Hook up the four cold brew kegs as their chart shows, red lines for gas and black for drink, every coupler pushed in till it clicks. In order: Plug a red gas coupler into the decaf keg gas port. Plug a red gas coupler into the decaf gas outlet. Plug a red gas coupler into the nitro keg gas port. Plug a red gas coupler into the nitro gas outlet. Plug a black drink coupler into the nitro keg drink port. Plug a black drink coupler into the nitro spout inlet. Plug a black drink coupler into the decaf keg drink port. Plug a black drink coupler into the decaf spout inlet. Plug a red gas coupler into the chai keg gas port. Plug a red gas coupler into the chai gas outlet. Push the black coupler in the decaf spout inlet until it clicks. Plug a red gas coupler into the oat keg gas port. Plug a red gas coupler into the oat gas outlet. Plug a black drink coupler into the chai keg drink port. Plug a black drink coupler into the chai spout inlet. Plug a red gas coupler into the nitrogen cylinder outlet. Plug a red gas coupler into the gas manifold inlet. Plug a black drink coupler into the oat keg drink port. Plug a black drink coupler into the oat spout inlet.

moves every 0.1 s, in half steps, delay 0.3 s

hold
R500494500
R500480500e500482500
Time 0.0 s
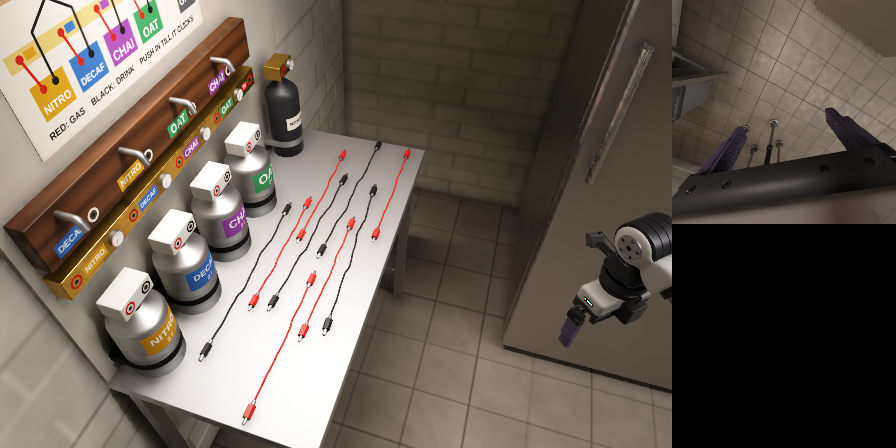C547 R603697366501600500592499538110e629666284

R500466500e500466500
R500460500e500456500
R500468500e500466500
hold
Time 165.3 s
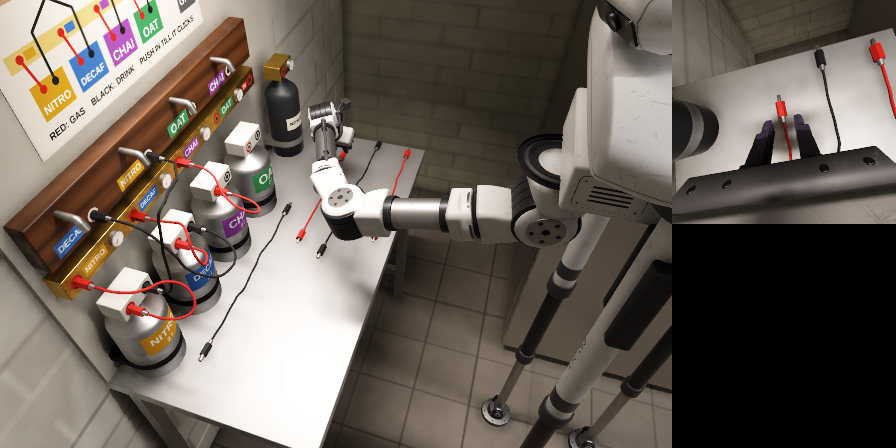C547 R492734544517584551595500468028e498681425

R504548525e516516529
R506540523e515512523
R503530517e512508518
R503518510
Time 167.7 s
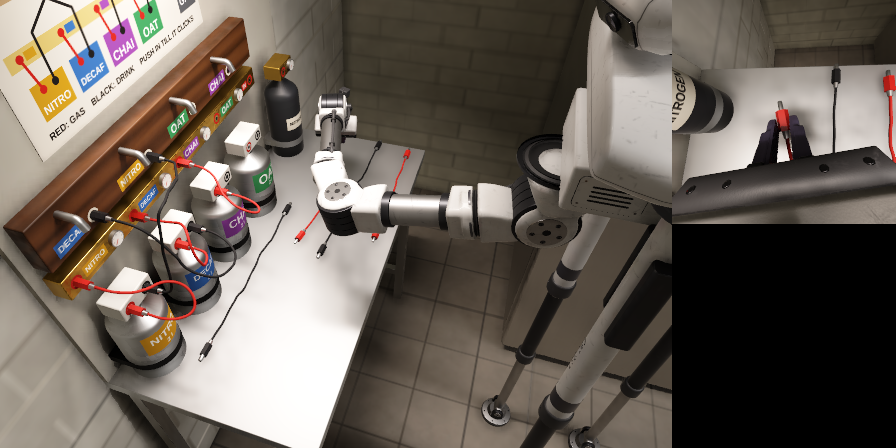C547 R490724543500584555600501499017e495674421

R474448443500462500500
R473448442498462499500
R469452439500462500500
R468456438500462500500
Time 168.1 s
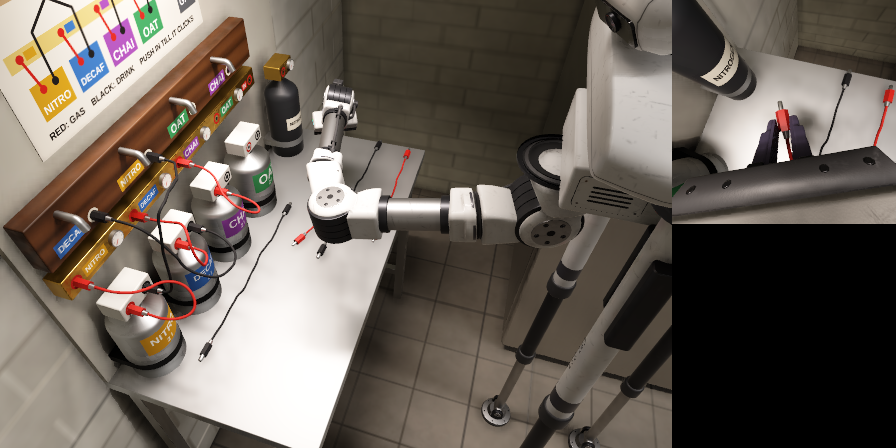C547 R485713532486584553597500525017e491667411

R466462437500462500500e496476458
R463462437498462499500e497470463
R461466438498462499500e498472462
R458470438500462500500e499478470
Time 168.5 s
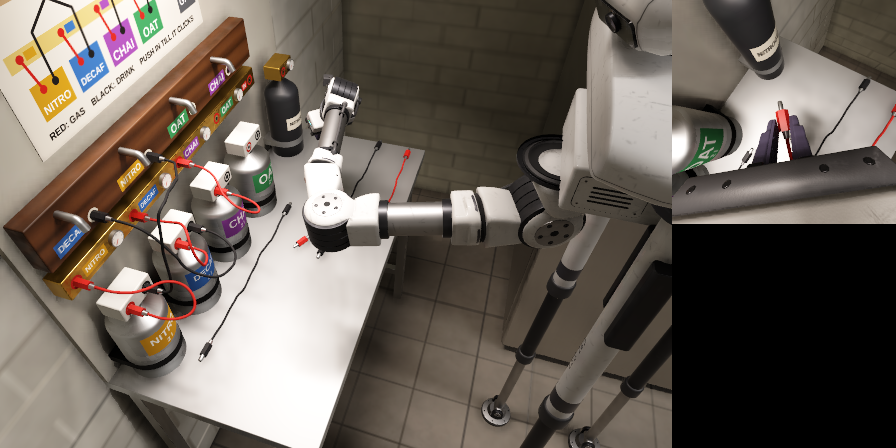C547 R479704519473584547587500550017e490663402

R455474439500462500500e500482466
R451476441500462500500
R445478446500462500500
R439484447500462500500
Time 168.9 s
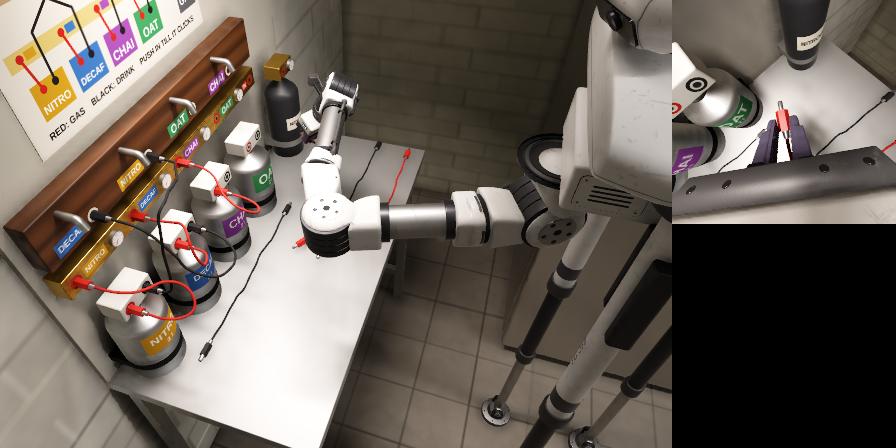C547 R471698507461584538570500571017e490658395

R435490450500462500500e501488488
R434492451500462500500e500484493
R443492460500466500500
R454494468500474500500
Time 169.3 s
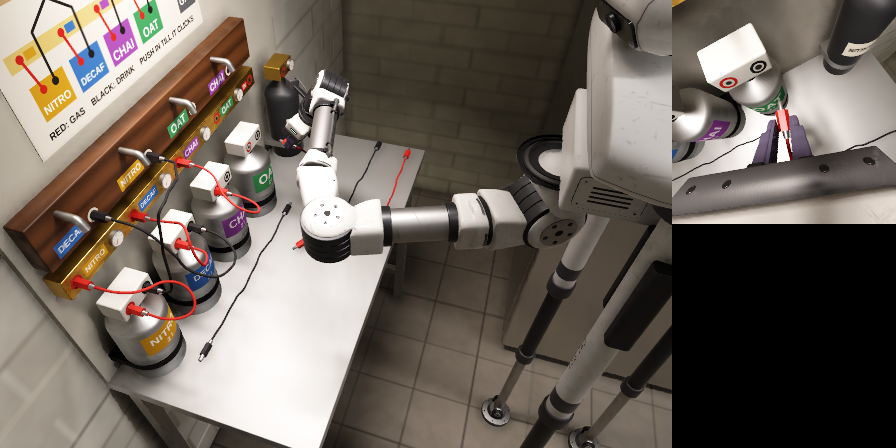C547 R459694496453584527550500587017e490656391

R471496482499484502500
hold
R500500500
hold
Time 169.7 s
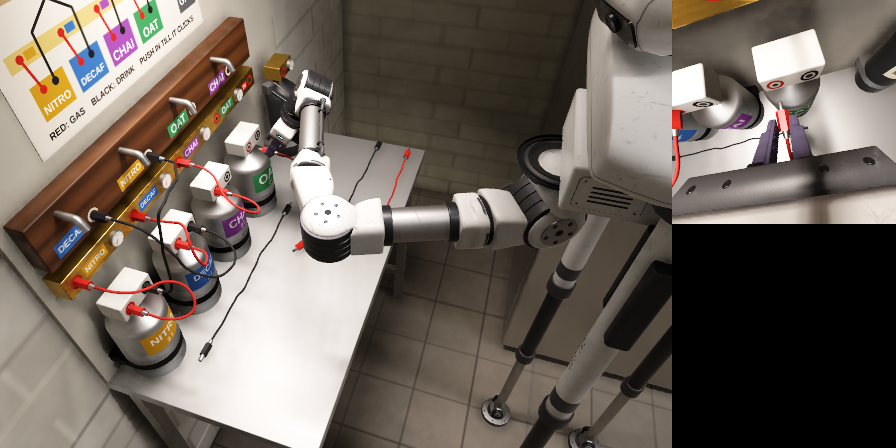C547 R449693490449584518532500595017e490655390

hold
hold
hold
R493500507500500497500
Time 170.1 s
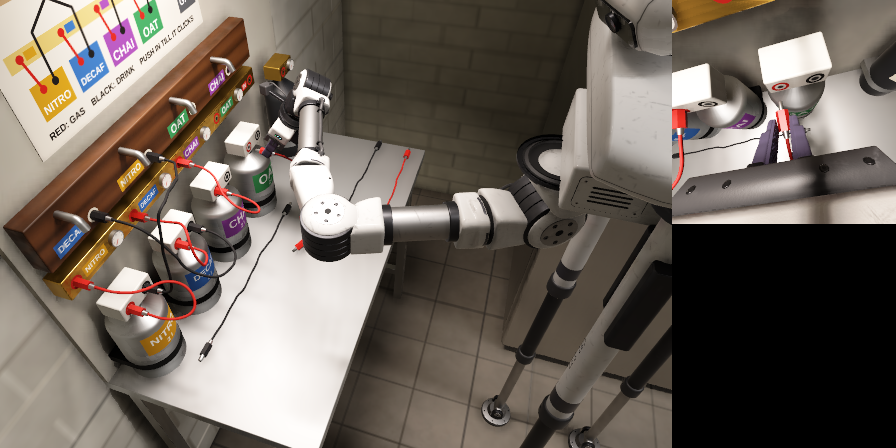C547 R449693490448584517532500595017e490655391

R486498512498500496500
R484498513
R484498508
R489500505
hold
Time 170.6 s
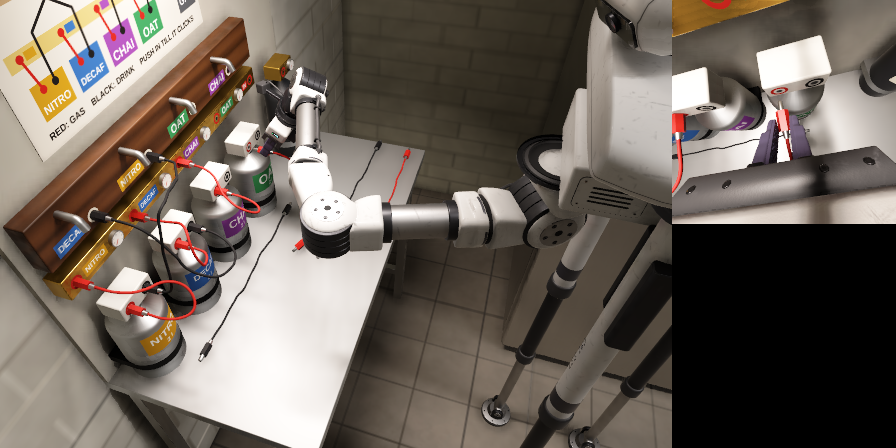C547 R447693491450585516532501595017e490654393

hold
hold
R494498501
R488498504
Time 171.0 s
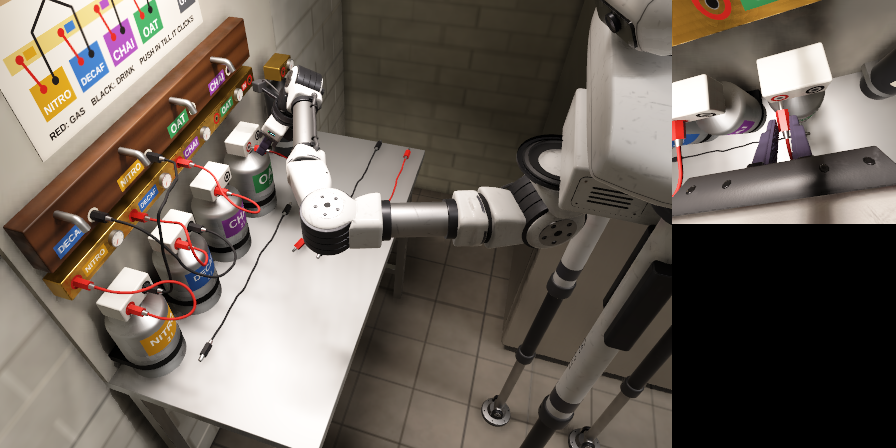C547 R446693492450585516532501595017e490654394

R481498506
R478500507
R478500507500498500500
R478500507
R479500505e499494509
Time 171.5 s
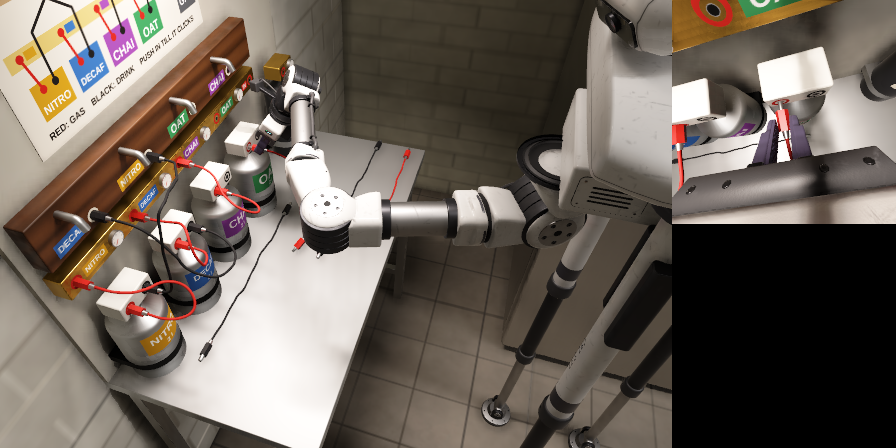C547 R444693493450585516532501595017e490655396

R479500505e499494504
Re500496500
R489500502
R496500499
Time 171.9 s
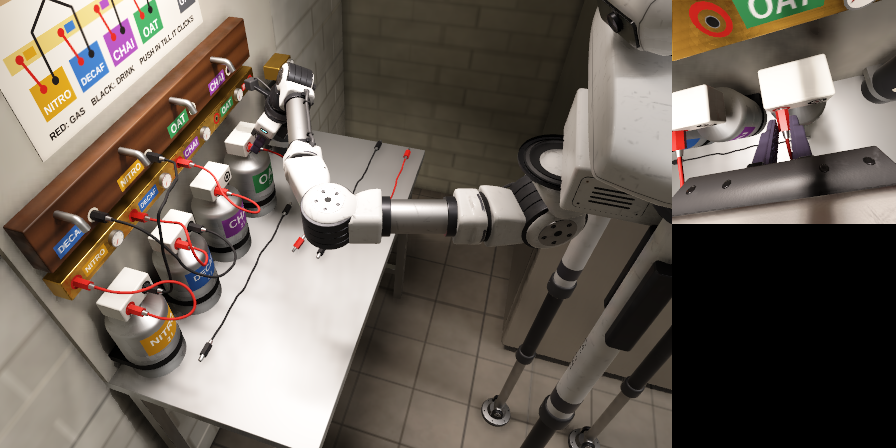C547 R442693494452586516532501595017e490654398

R505500496
hold
hold
R505498496
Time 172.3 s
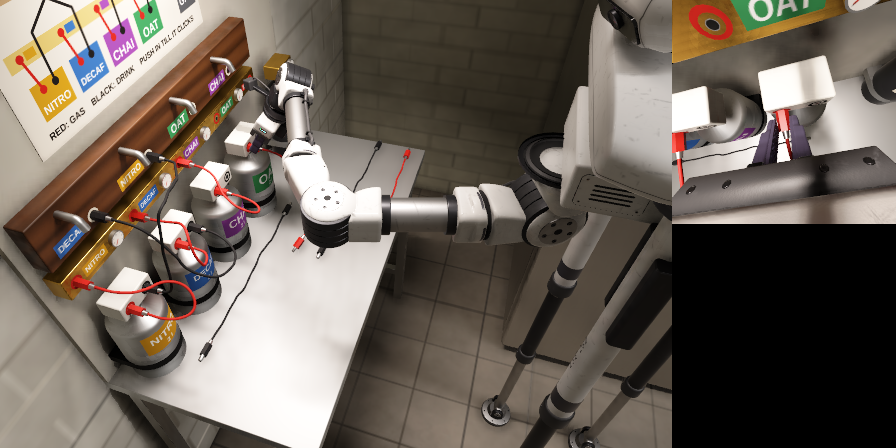C547 R442693494451586516532501595017e490654397

hold
hold
R505498496498500499511
hold
hold
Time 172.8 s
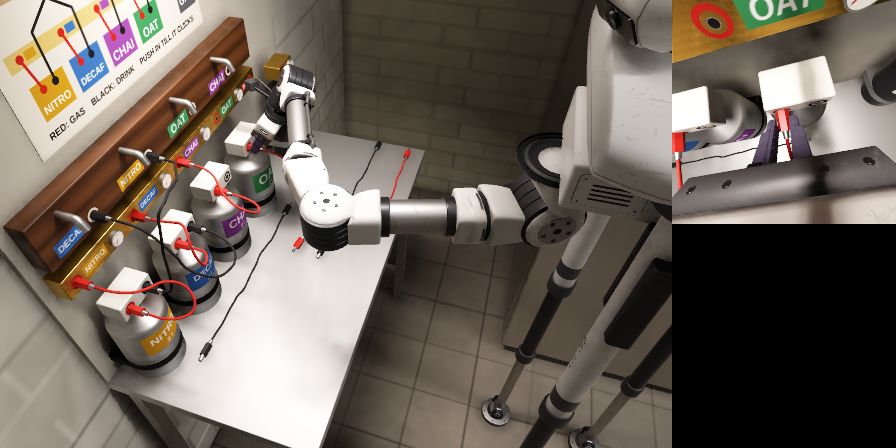C547 R442693494450585517532500595017e490654396

hold
R508490499500498500500
R519472494501494498500
R538454485501490498500e501472496
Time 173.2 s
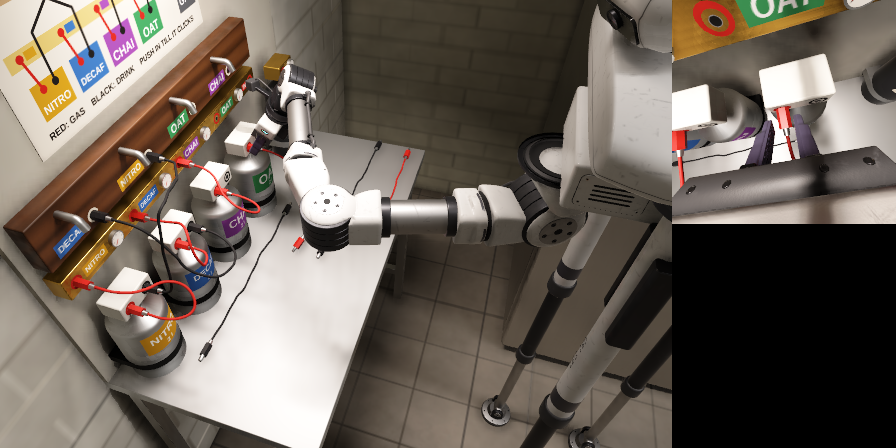C547 R442692493450585516532501595028e490654396

R553450476501484496500e502468487
R567468467502478494500e502480480
R574494457503474492500e502498477
R580518449503470492500e502510470
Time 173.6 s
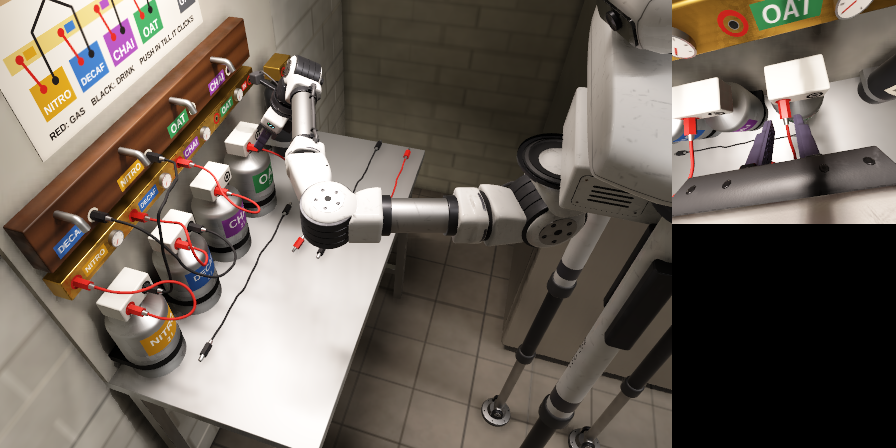C547 R449685490450585514526500597028e490650394

R581528444504468491500
R575536445506468492500e504506463
R567550447506466492500e504502466
R551566452506464492500e504512471
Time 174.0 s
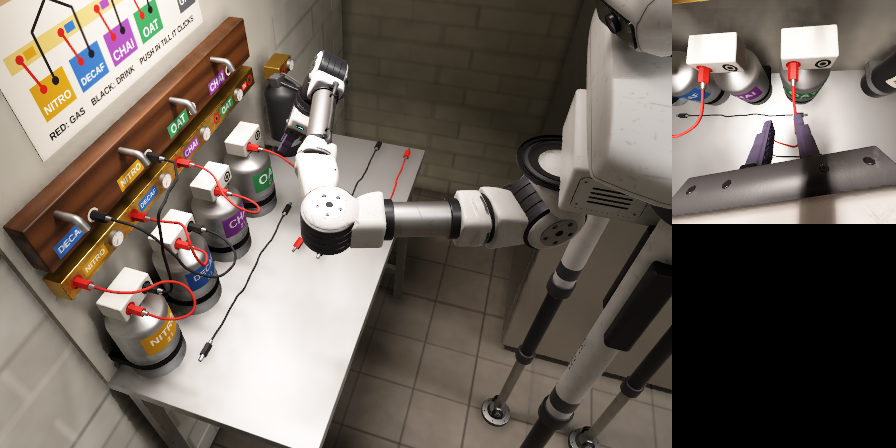C547 R464686481452588506506496600028e490651389

R534580458507464490500e501536478
R514588466506466492500e504552481
R498588474506470492500e504554483
R489588480506472495500e505550489
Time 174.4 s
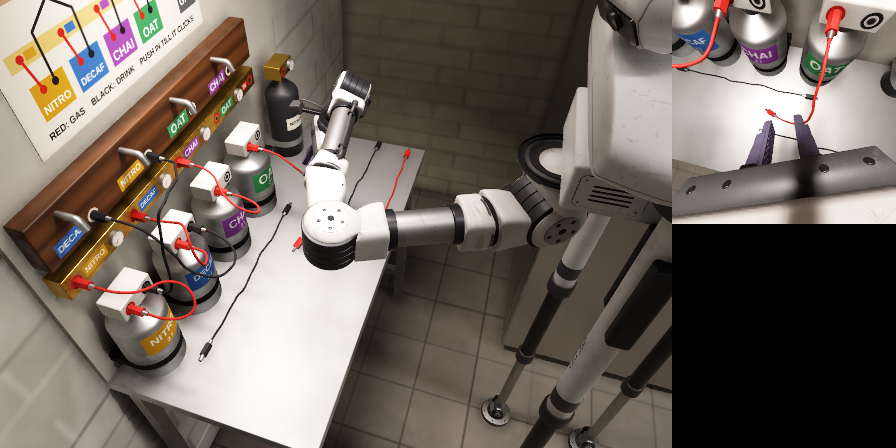C547 R475698472456590499482492598028e491654383

R485592482506474495500e506552487
R486580485507476497500
R488564486504480498500
R494542491504488498500
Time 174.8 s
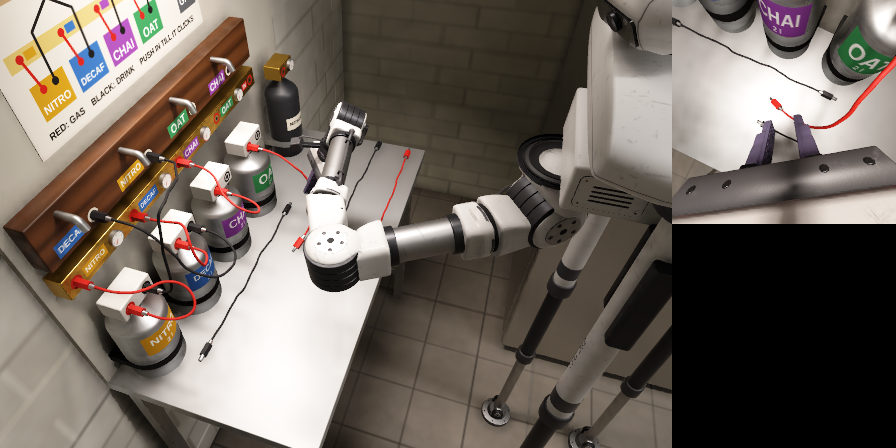C547 R474716467460592495463489592028e492664380

R498520496
hold
hold
hold
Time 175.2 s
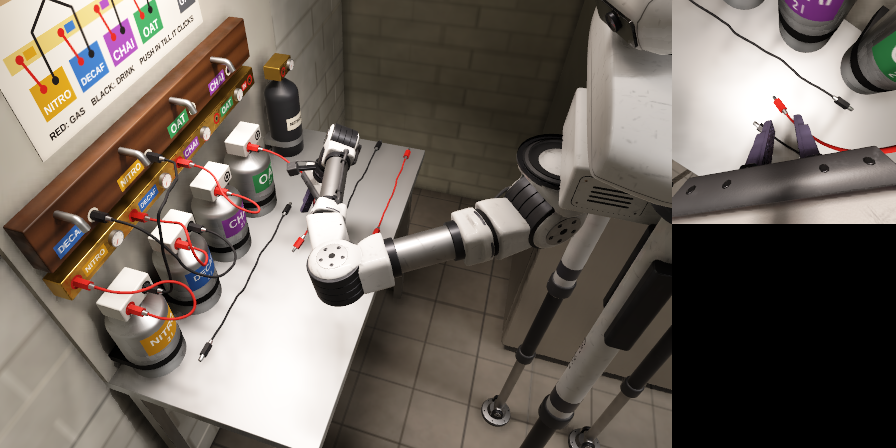C547 R472726465463592493454488588028e493671379

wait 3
R494512498501486498500
R491524496501474496500
R489534495502466494500e501524516
R491536496503464492500e502524514
R489538492505460493500e504528515
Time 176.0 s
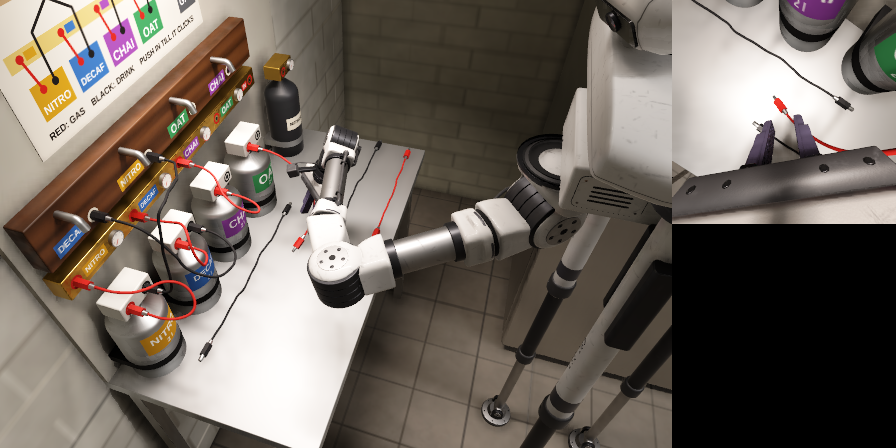C547 R471727465463593491449488585028e493673380

R487540494505462493500e506532512
R486544492505470496500e507530507
R487548494504480498500e508528503
R489546492501488498500e507520497
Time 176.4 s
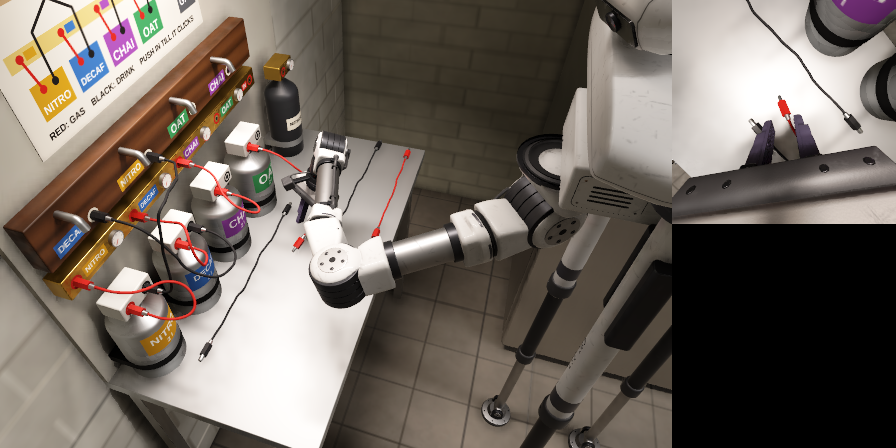C547 R469734463471595485428489569028e494678383

R490540493e506518499
R493522495500500500500
hold
hold
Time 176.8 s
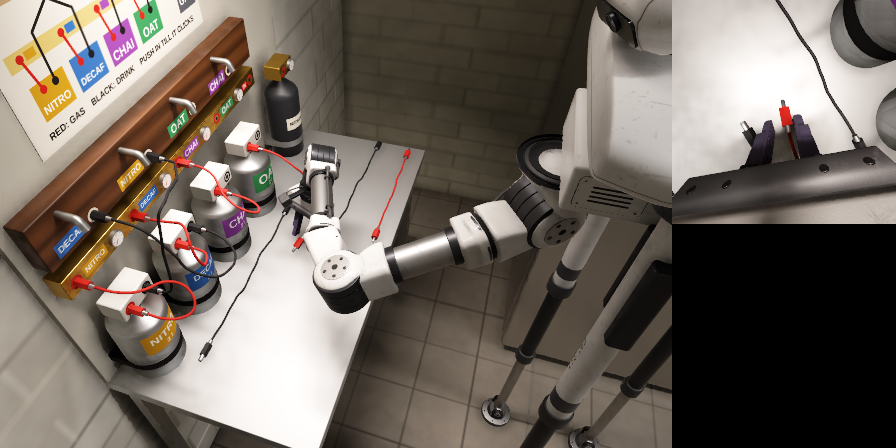C547 R467743462475595483419490558028e496683383

R500500500500500500472
hold
hold
hold
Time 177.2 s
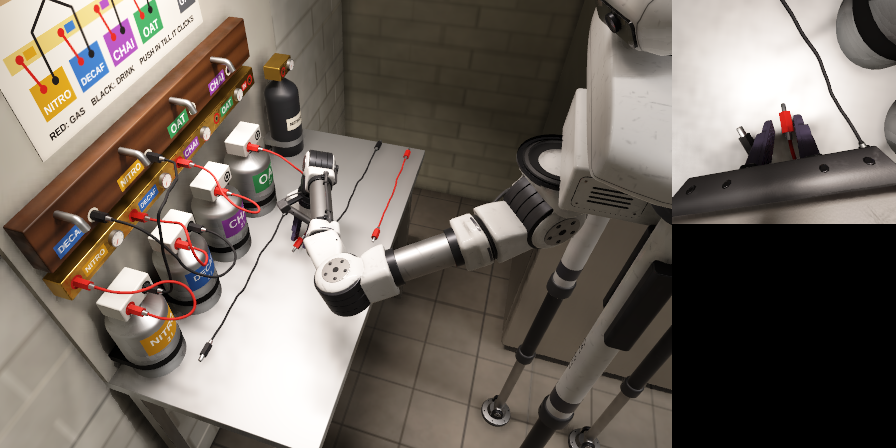C547 R466745462475595483420490559028e496683383

hold
hold
hold
hold
